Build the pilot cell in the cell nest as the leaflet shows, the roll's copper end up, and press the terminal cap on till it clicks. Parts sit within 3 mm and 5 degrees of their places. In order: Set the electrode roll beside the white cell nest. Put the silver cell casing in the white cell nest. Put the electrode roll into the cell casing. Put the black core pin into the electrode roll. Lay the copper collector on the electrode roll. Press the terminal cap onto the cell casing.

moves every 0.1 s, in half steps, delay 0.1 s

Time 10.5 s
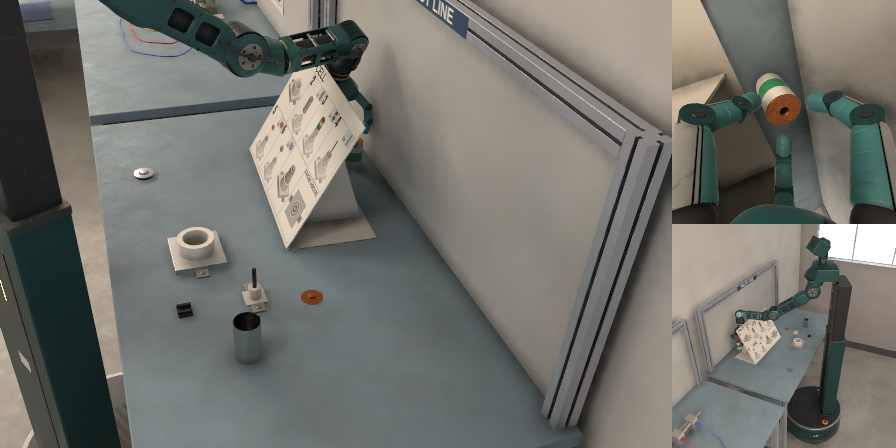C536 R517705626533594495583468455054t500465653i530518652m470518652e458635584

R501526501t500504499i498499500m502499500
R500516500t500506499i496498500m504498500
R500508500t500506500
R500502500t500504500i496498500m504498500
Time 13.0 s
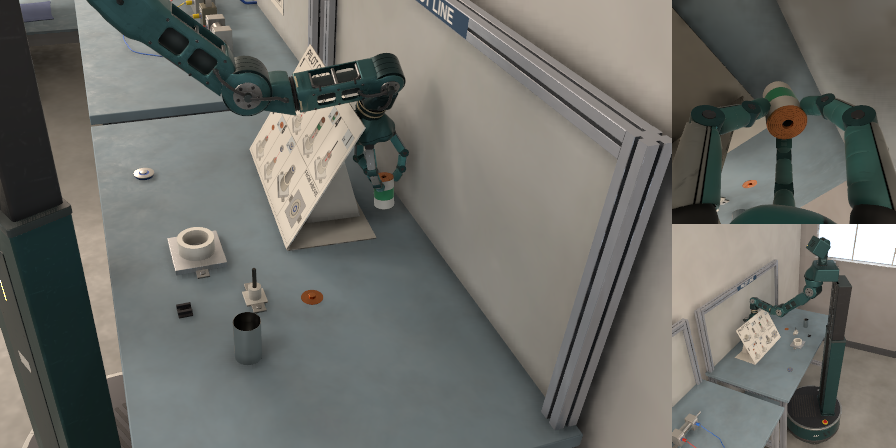C536 R533699567526596487566472431037t500475651i524514652m476514652e464641553

R527478401504516501500
R526476400506516503500i481491491
R520476403506516503500i481491491
R514480421504514501500i481491492
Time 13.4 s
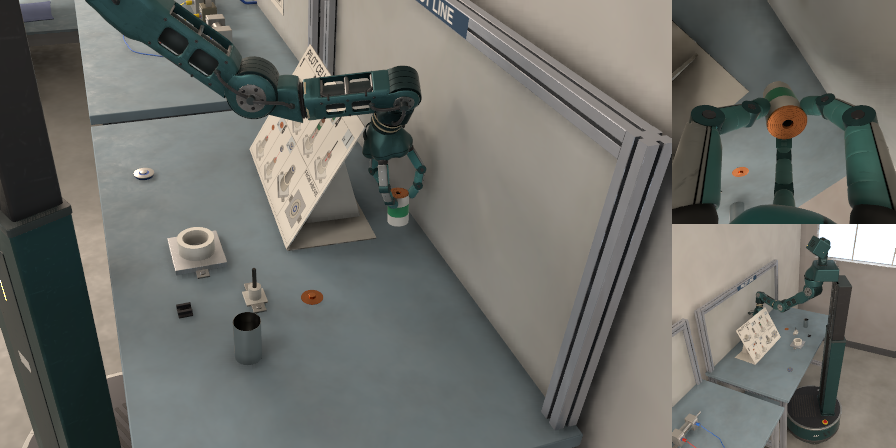C536 R538696549524596487559475423037t500475651i524514652m476514652e468637544

R508484446504510501500i481491492m520490491
R506490473i481491492m520490491
Ri481491491m520490490
Ri481491491m520490490
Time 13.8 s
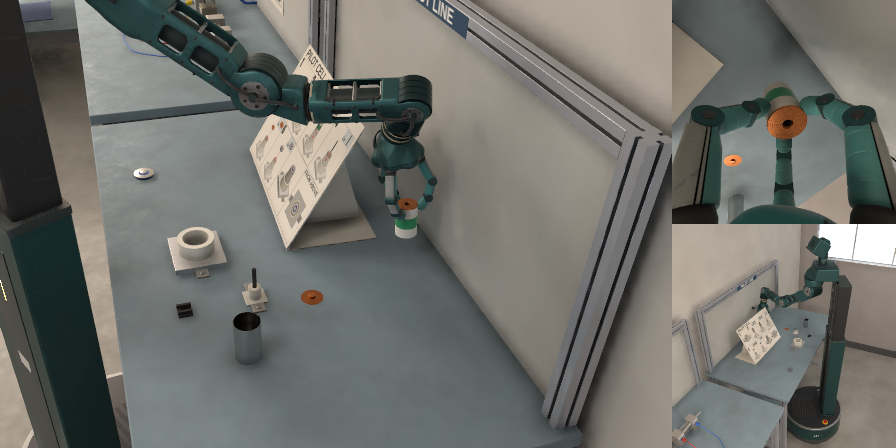C536 R540693537522597489554479418037t500475651i524514652m476514652e471632537

R499498501i481491491m520490490
Ri481491492m520490491
R499488499i481491492m520490491e499490499
R499472499i481491492m520490491e501474499
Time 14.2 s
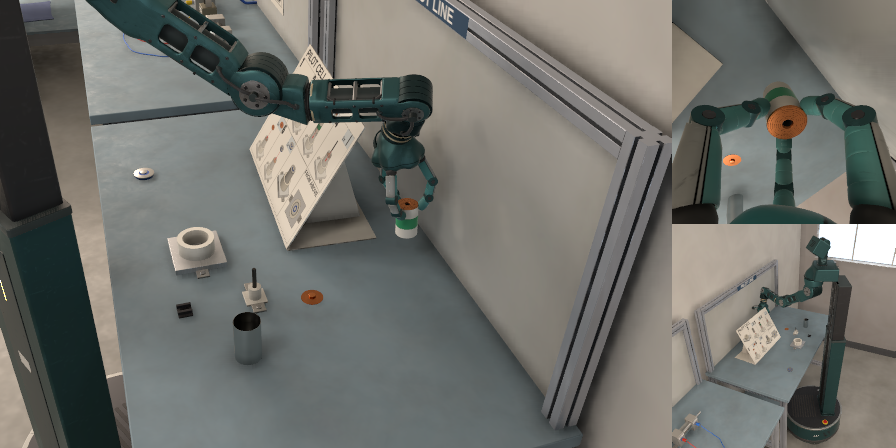C536 R540693537522597489554478419037t500475651i524514652m476514652e471632537

R500454500i481492491m520490490e501460499
R499446501i481492491m520490490e500456500
R499444501i481492492m520490491e500454500
R499450501i481492492m520490491e500454500
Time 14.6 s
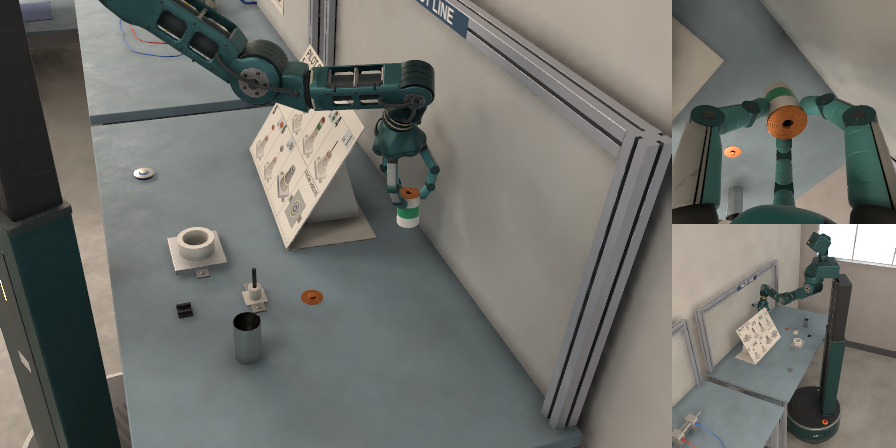C536 R540685537522597489554478419037t500475651i524514652m476514652e471626537

R500458500i481492492m520490491e501456499
R500472500i481492492m520490491e501462499
Ri481492492m520490491e500478497
Ri481492492m520490491
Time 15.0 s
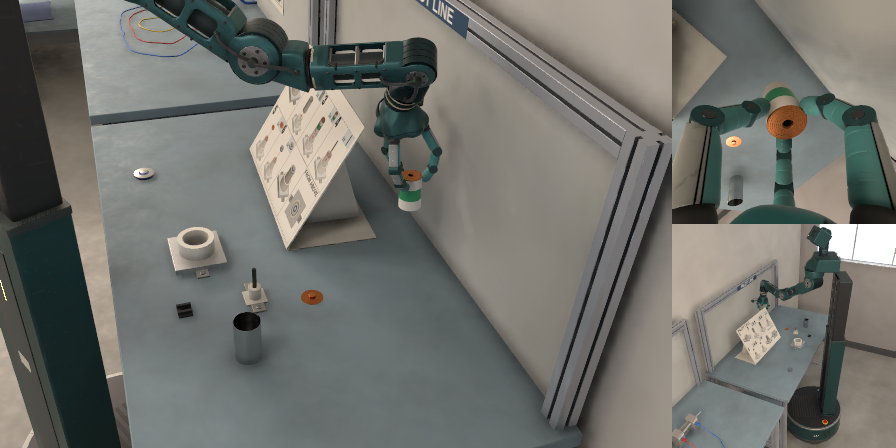C536 R540676537522597489554478419037t500475651i524514652m476514652e471616537

Ri481492492m520490491
Ri481492492m520490491
Ri481492491m520490490
Ri480492491m520490490 B497500500
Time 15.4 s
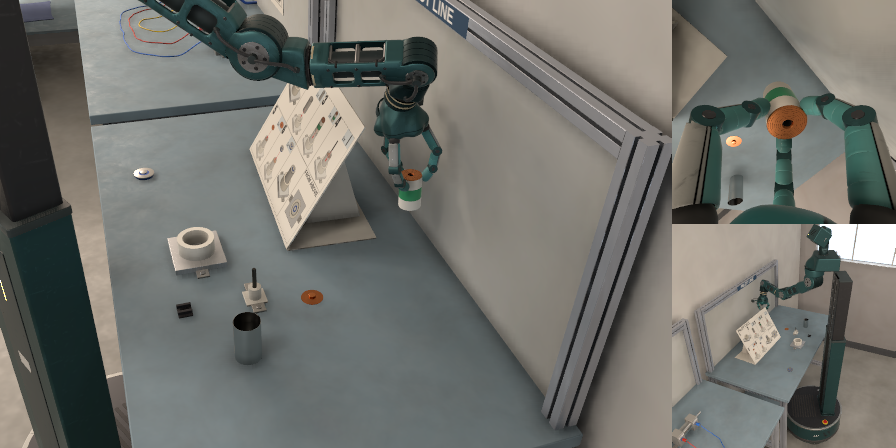C536 R540676537522597489554478419037t500475651i524514652m476514652e471616537

Ri480492492m520490491 B487500500
Ri480493492m520490491 B472500501
Ri480493492m520490491 B457499506
Ri480493491m520490490 B446499510
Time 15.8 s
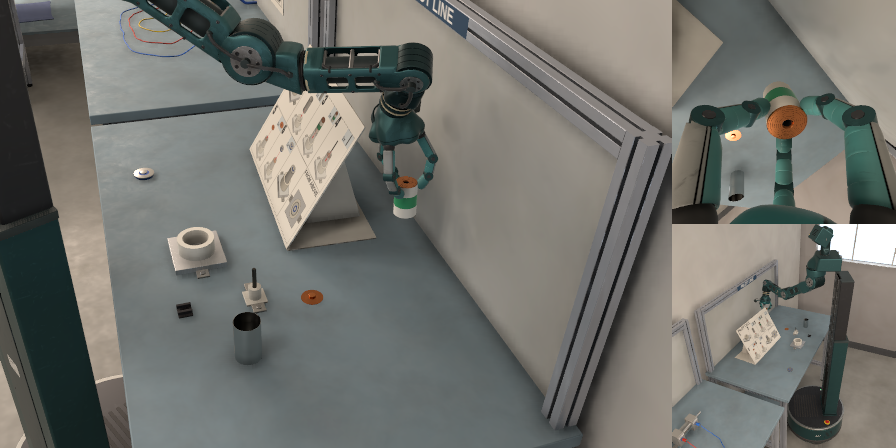C536 R534677528521597488552478418037t500475651i524514652m476514652e464616529

Ri480493491m520490490 B441498508
R493494496501500499500i480493491m520490490 B442498507
Ri480493492m520490491 B449498506
Ri480493492m520490491 B460498504
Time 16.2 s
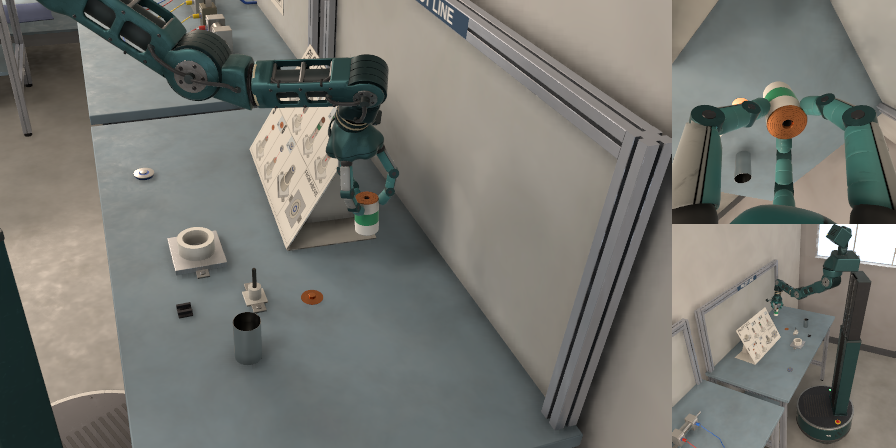C536 R515676511523597489553478418037t500475651i524514652m476514652e447616513

Ri480493491m520490490 B474498503
Ri480493491m520491490
Ri480493491m520491490
Ri480493492m520491491
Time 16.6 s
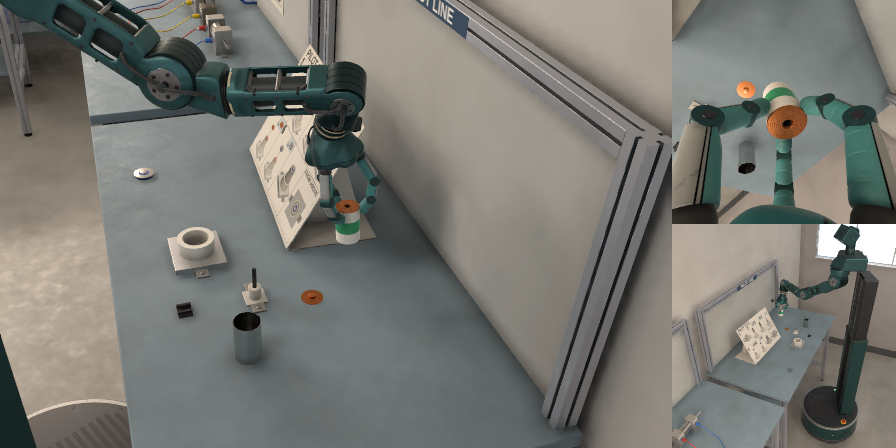C536 R511676509523597489554479418037t500475651i524514652m476514652e442616509

Rt500512496i480493492m520491491
Ri480493492m520491491
Ri480493491m520491490
Rt500512495i480493491m520491490
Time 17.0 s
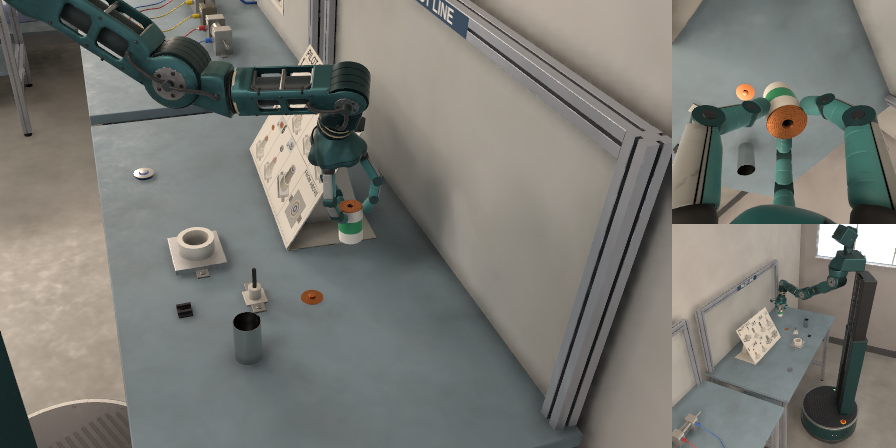C536 R511676509522597489553478418037t500475652i524514652m476514652e442616509

Ri480493492m520491491
Ri480494492m520491491
Ri480494491m520491490
Ri480494491m520491490 B500500500
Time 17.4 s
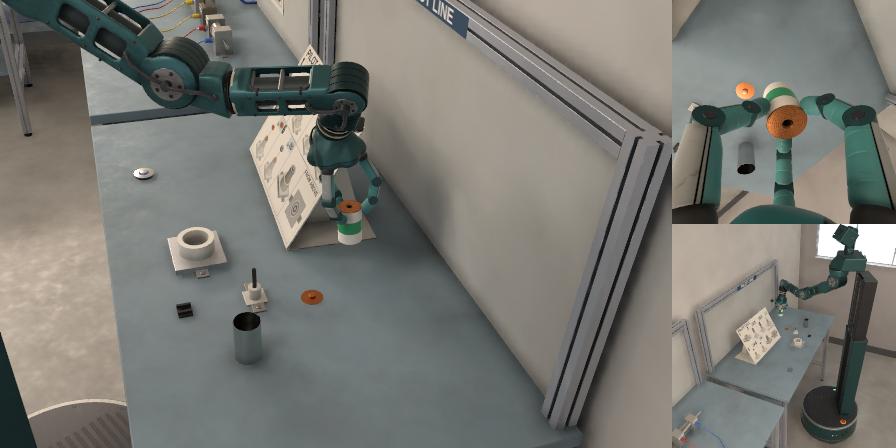C536 R511676509522597489553478418037t500475652i524514652m476514652e442616509

R490504502500504500500i480494491m520491490
R479512505501512501500i480494492m520491490
R457528515501522501500i480494492m520491490
R439540526504532501500i480494492m520491490
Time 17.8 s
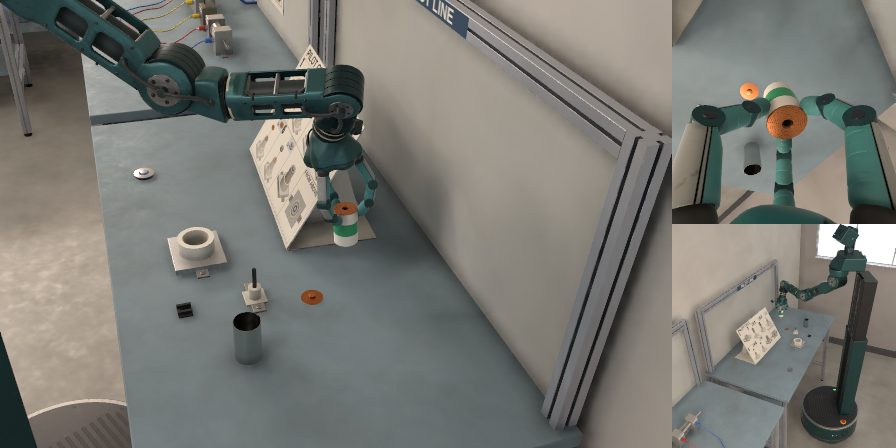C536 R507679510521597488546479414037t500475652i524514652m476514652e438622510

R421548537504538501500i480494492m521491490
R414546541503540503500i480494492m521491490
R410546546503540503500i480494492m521491490
R412546547504540501500i480494492m521491490
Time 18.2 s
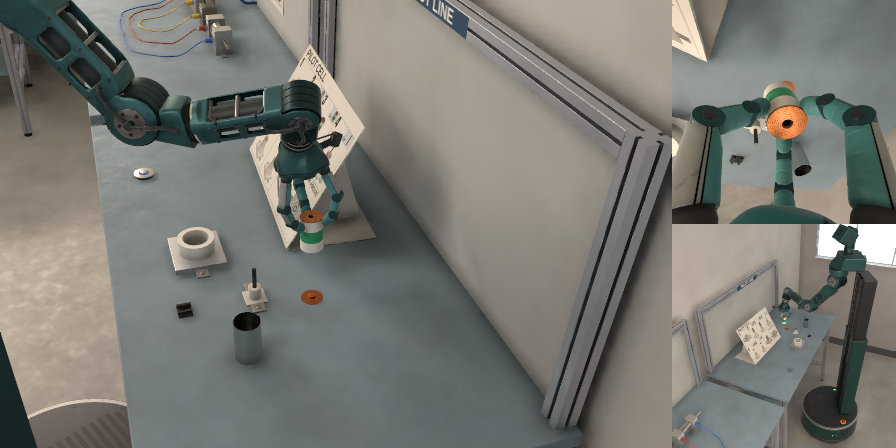C536 R490689518515598485521482404037t500475652i524514652m476514652e420639515

R411552549506540503500i480494492m521491490
R413556548504540504500i480494492m521491490
R433554539503534503500i480494492m521491490
R459546525501524501500i480494492m521491490
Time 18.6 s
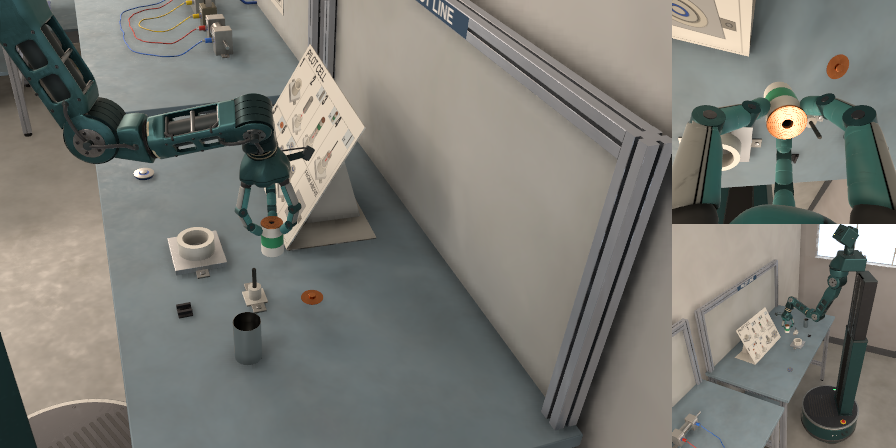C536 R473701528509598484494485401037t500475652i524514652m476514652e401648519

R482530511501512501500i480494492m521491490
R494512503i480494492m521491490
R500502500501502499500i480494492m521491490
Ri480494492m521491490
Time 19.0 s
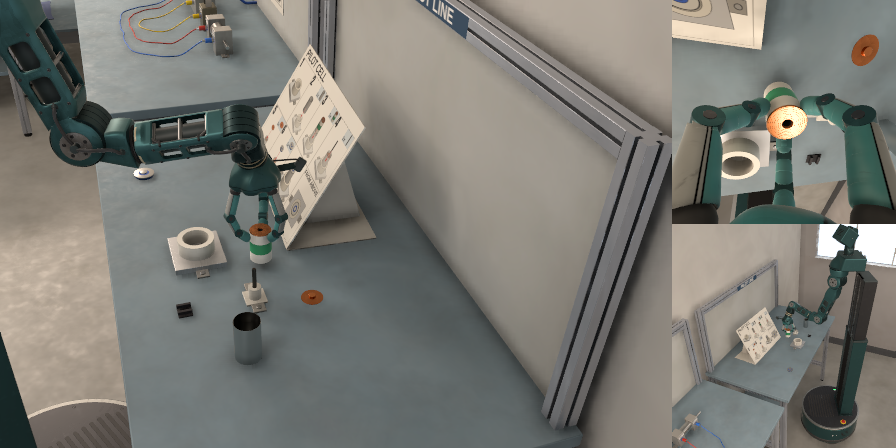C536 R471705529508598485488486402037t500475652i524514652m476514652e398649519

R499498499500500500500i480494492m521491490
Ri480494492m521491490
Ri480494492m521491490
R500504500i480494492m521491490
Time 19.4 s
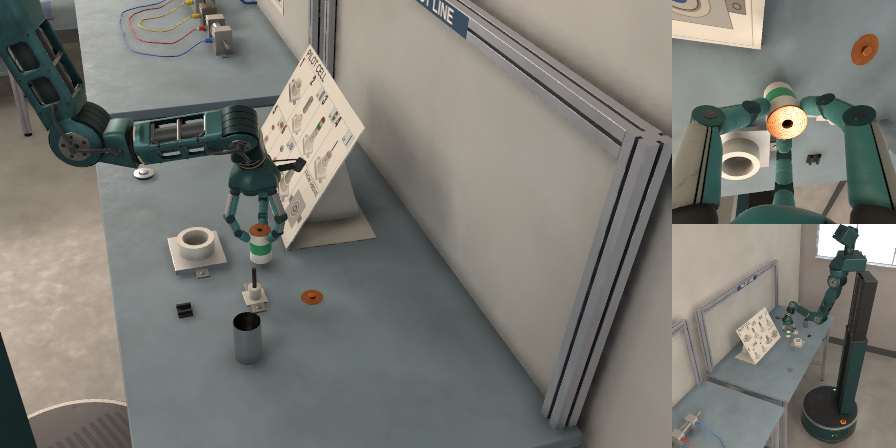C536 R470705529508598485488486402037t500475652i524514652m476514652e398649519

R501510501i480494492m521491490
R500514500t500511495i480494492m521491490
R500516500t500510496i482493493m519492491
R500512500t500505499i491498498m509496497
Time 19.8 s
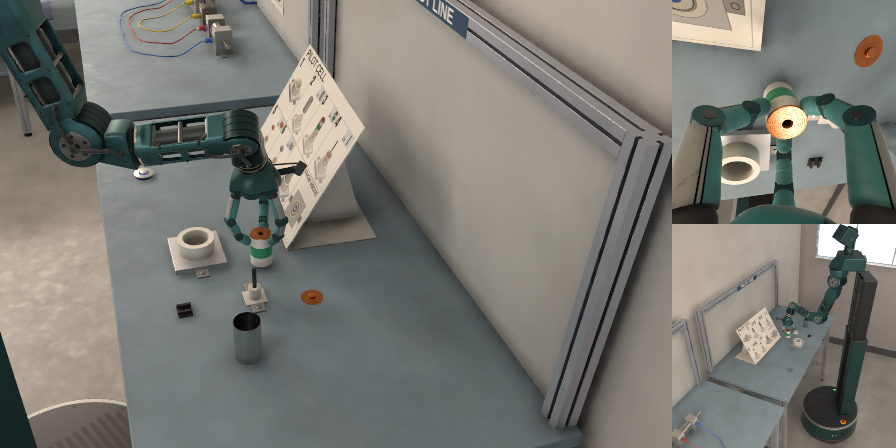C536 R471708529508598485488486402037t500475652i524514652m476514652e398649519

R500506500t500499500i500500501m500500501
Ri501500500m499500500
Rt500498499i501501499m499501499
Rt500498500i501501499m499501499
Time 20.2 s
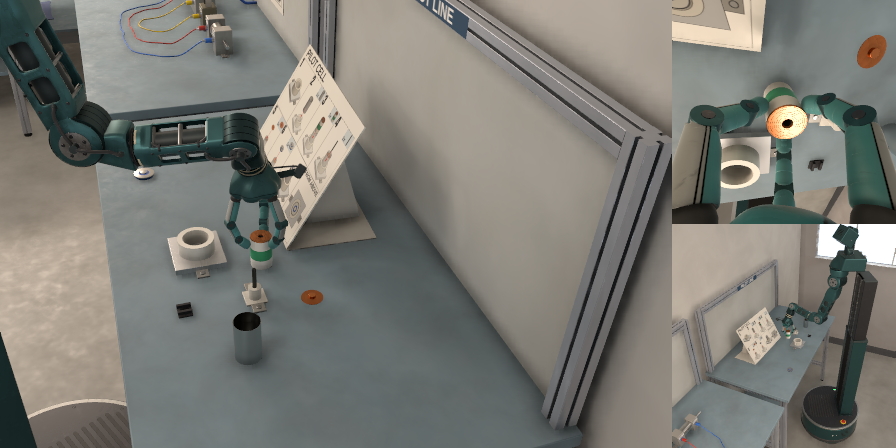C536 R471708529508598485488486402041t500473652i526515652m474515652e398649519

Rt500496500i503502500m497502500
Rt500490500i508505500m491505500
Rt500491500i507504500m493504500
Ri504502500
